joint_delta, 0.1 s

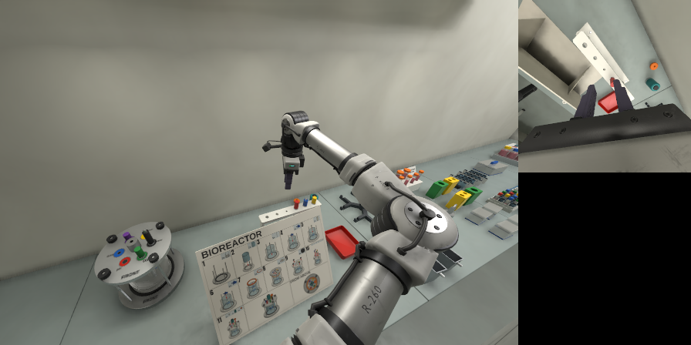R joints 78 103 -80 86 -77 101 -55, 696 -305 310, -1 1 -100, 91 -41 -1, 32. Torso joints 689. Base. Camera 253 -31 700, 78 -28 -56, -34 -94 0

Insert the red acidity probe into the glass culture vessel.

R512500462464491473420500 T501 B500500500
